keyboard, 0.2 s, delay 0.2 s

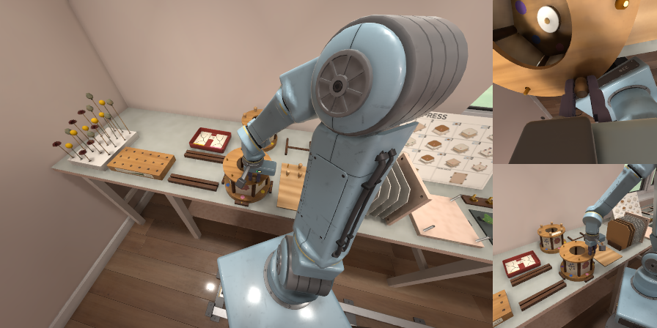R 21 504 377, -1 100 1, 98 1 -21, 17. Base. Head -18 49. Camera 1457, 0 75 66, 100 0 0

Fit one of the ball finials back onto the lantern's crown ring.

> z10
